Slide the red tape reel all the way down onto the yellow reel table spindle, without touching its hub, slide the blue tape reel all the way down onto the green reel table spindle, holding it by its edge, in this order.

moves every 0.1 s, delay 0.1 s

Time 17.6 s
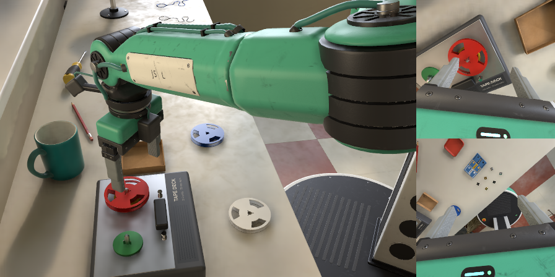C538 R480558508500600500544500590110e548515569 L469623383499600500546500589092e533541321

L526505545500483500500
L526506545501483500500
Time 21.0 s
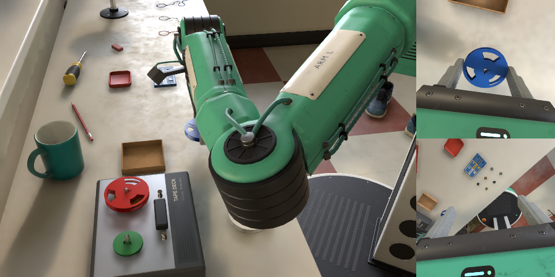C538 R480558508500600500544500590110e548515569 L494634424500600501485500599076e513580335

L485482453499512500500
L484485453499511500500
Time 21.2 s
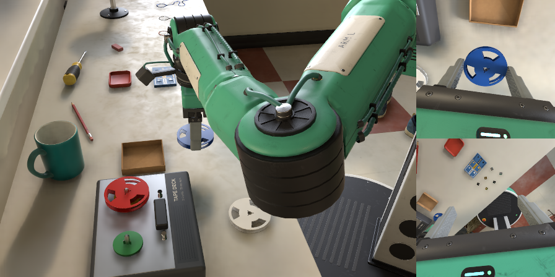C538 R480558508500600500544500590110e548515569 L491630414500600501494499600075e519567328

L483486453500511501500
L484487452500512500500
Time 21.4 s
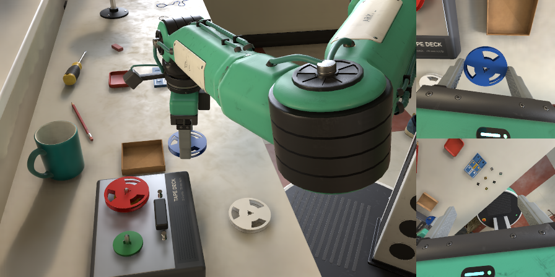C538 R480558508500600500544500590110e548515569 L488628406501600500500500600075e526554323

L485488451499512500500
L484490451499511500500e524465496
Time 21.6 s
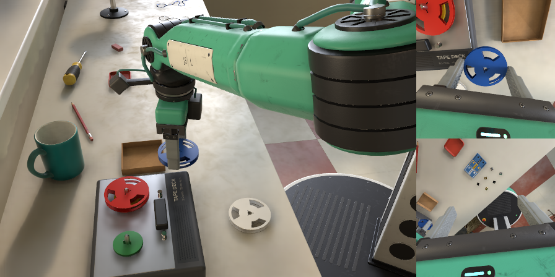C538 R480558508500600500544500590110e548515569 L483625394501600500511500599075e532542321

L484491451500511501500e522474498
L484493451500512501500
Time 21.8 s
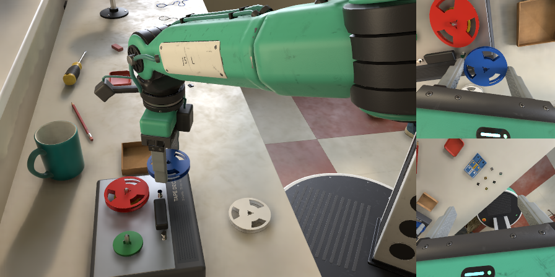C538 R480558508500600500544500590110e548515569 L480623383501600500519500598075e538534321

L484494451499512500500
L484495452499512500500
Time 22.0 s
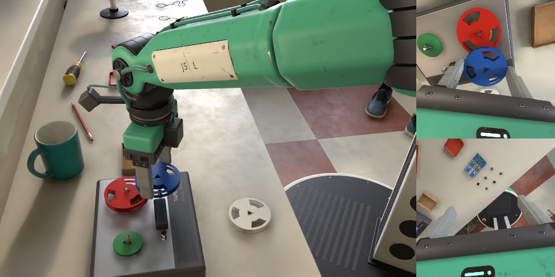C538 R480558508500600500544500590110e548515569 L476622372500600501528499596075e542528320

L485497455499511500500
L487500461499509500500
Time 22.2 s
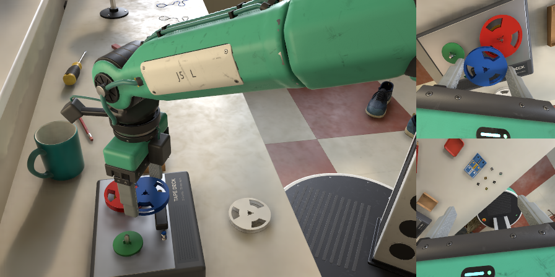C538 R480558508500600500544500590110e548515569 L472621362500600500536500593075e545526320

L490502468500508500500
L494505478500506501500
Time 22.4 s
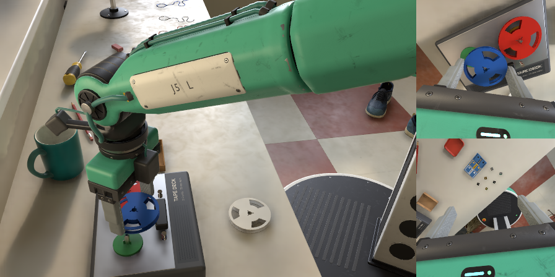C538 R480558508500600500544500590110e548515569 L469621354501600500542499591075e546525320

L496507486499503501500
L499505494499502500500
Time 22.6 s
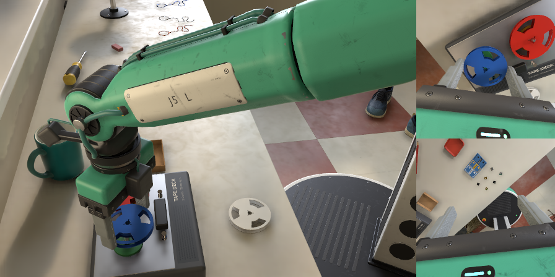C538 R480558508500600500544500590110e548515569 L468623350500600501545499589075e546525320

hold
hold
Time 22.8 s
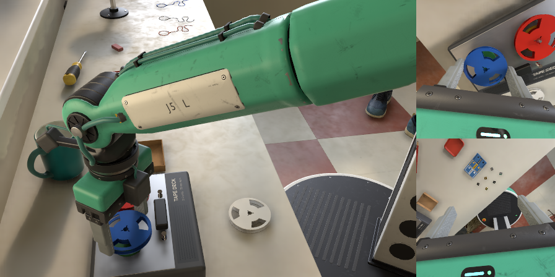C538 R480558508500600500544500590110e548515569 L467624349500600500546500589075e545526320

hold
L501499500
L501500500
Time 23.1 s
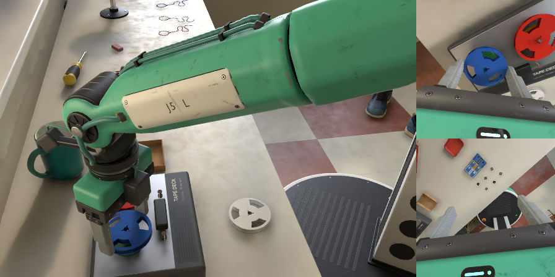C538 R480558508500600500544500590110e548515569 L468624349500600500546500589075e545526320

L501502501500501501500
L501503501
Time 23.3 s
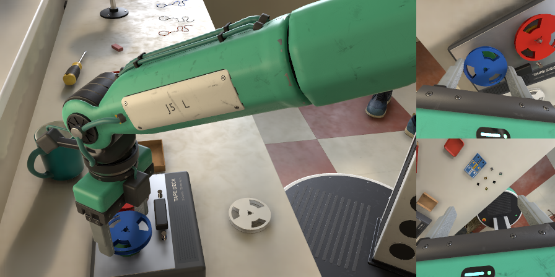C538 R480558508500600500544500590110e548515569 L467624349500600500546500589075e545526320

L501503501
L501504500
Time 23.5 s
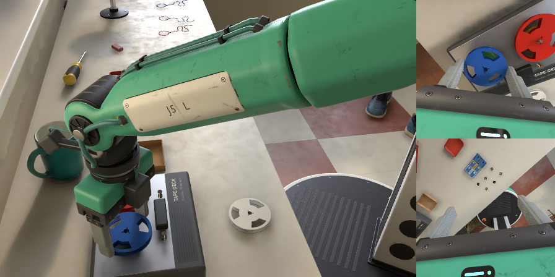C538 R480558508500600500544500590110e548515569 L467625349500600500547500588075e545526320

L501504500
L501505501
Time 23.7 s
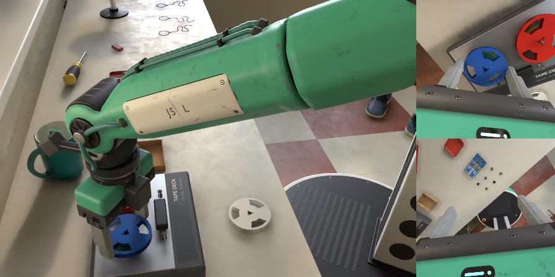C538 R480558508500600500544500590110e548515569 L467626349500600500547500588075e545527320

L501504501
L501503501
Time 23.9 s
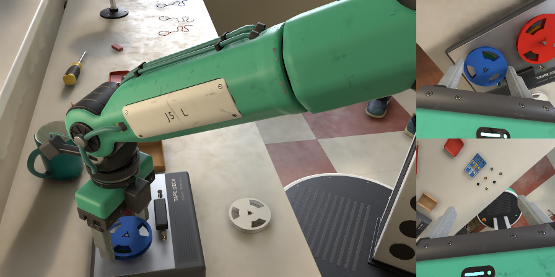C538 R480558508500600500544500590110e548515569 L467628349500600500547500588075e544527320

L501503501
L501502501
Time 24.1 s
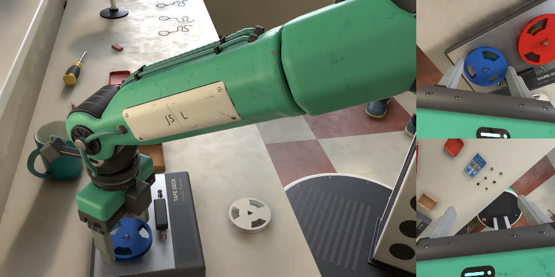C538 R480558508500600500544500590110e548515569 L467629349500600500547500588075e544528320

L501501501
hold
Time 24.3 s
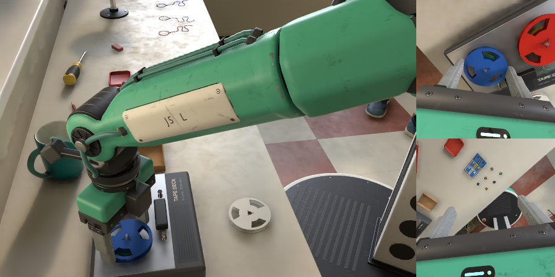C538 R480558508500600500544500590110e548515569 L467629349500600500547500588075e544528320

hold
L501500501500500500517
hold
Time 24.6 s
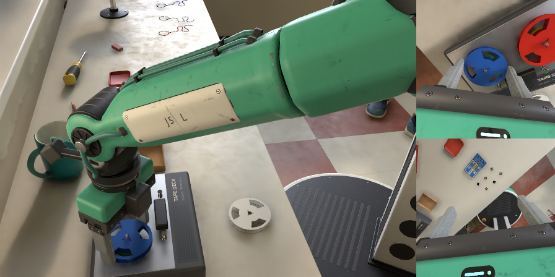C538 R480558508500600500544500590110e548515569 L467629349500600500547500588075e544528320

hold
hold
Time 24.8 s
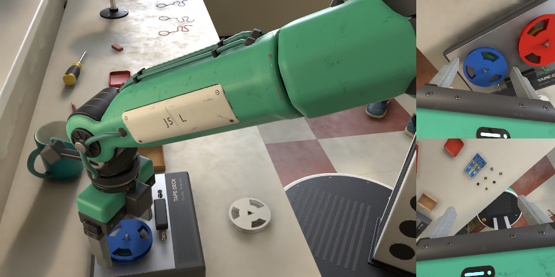C538 R480558508500600500544500590110e548515569 L467629349500600500547500588092e543528320

L502496500
L502492500
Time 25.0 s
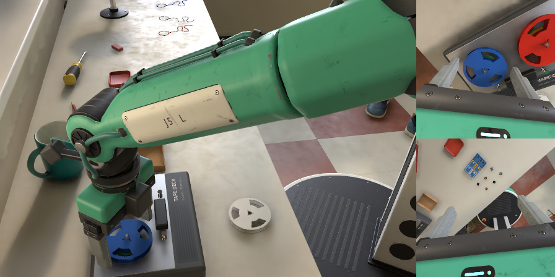C538 R480558508500600500544500590110e548515569 L467629349500600500547500588092e543528320

L501486500
L501481500
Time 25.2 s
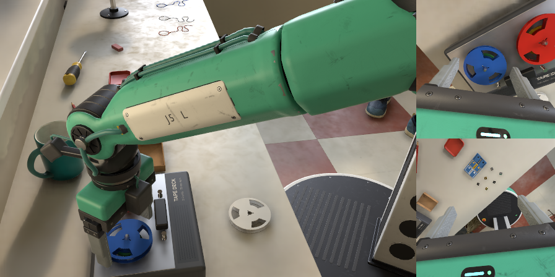C538 R480558508500600500544500590110e548515569 L468628349500600500547500588092e544528320

L502473501
L504465502
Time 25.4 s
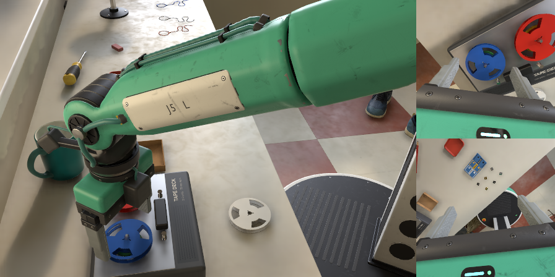C538 R480558508500600500544500590110e548515569 L467625349500600500547500588092e545526320

L506460504
L510460506
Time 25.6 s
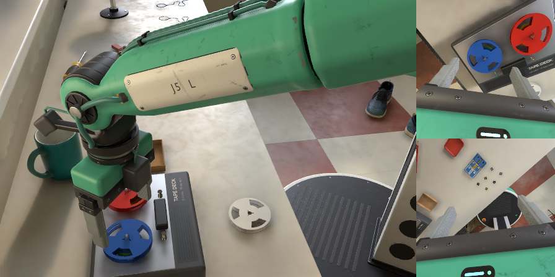C538 R480558508500600500544500590110e548515569 L468618349500600500547500588092e548523320

L512465507
L511472507
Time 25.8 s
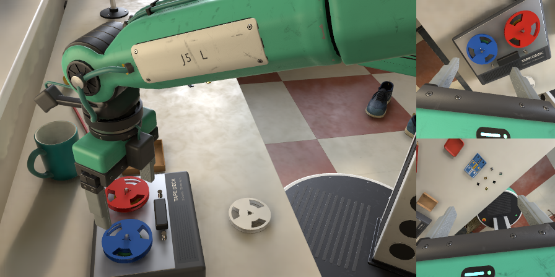C538 R480558508500600500544500590110e548515569 L470609351500600500547500588092e552520320

L508481506
L504491503
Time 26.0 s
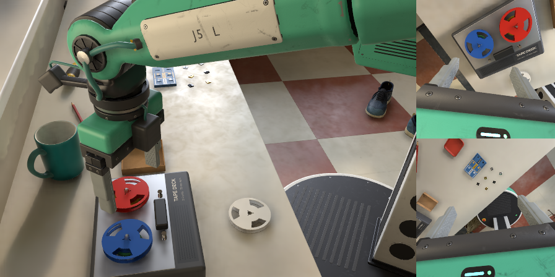C538 R480558508500600500544500590110e548515569 L472602352500600500547500588092e555518321

hold
hold
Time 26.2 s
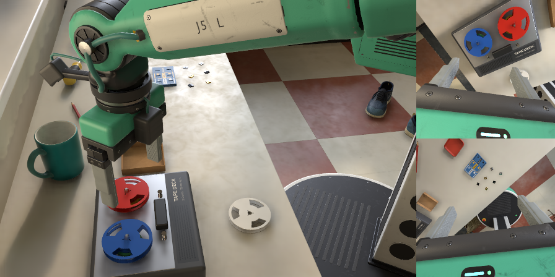C538 R480558508500600500544500590110e548515569 L472601353500600500547500588092e556517321

hold
hold
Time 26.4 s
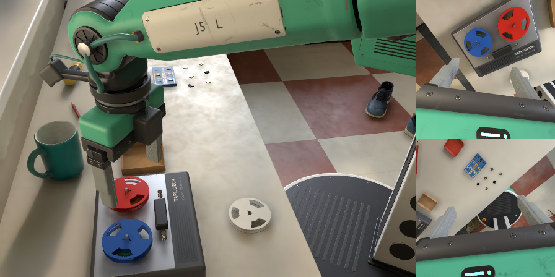C538 R480558508500600500544500590110e548515569 L472601353500600500547500588092e556517321

hold
hold
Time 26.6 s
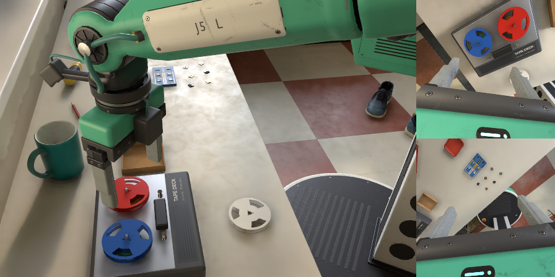C538 R480558508500600500544500590110e548515569 L472601353500600500547500588092e556517321

hold
hold
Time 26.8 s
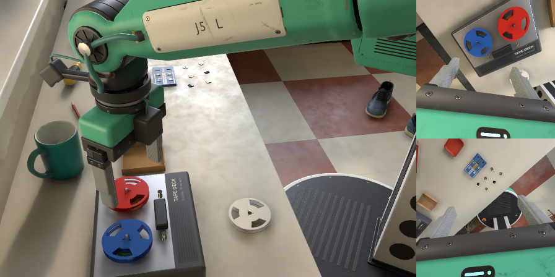C538 R480558508500600500544500590110e548515569 L472601353500600500547500588092e556517321

hold
hold
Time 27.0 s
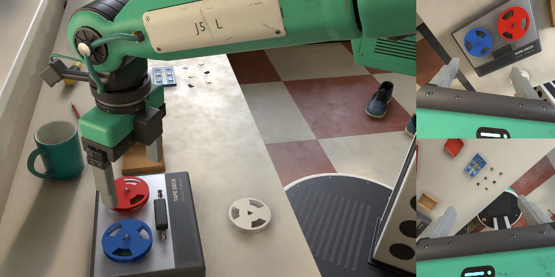C538 R480558508500600500544500590110e548515569 L472601353500600500547500588092e556517321

done
